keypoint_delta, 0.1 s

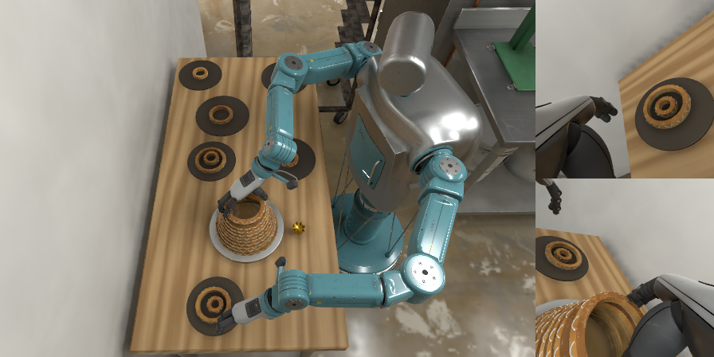R -62 941 508, -4 100 -2, -91 -4 -41, 96, tips 16 -17 121, 21 108 123, 5 110 124. L -43 1003 212, 0 100 0, 96 0 29, 96, tips 15 30 112, 21 -123 113, 4 -124 114. Base. Camera 1976, 0 84 54, 100 -1 0

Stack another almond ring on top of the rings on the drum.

R499504498502499503503501501t499509502i500490503m500493501 L500500500t500500500i500500500m500500500 B500500500
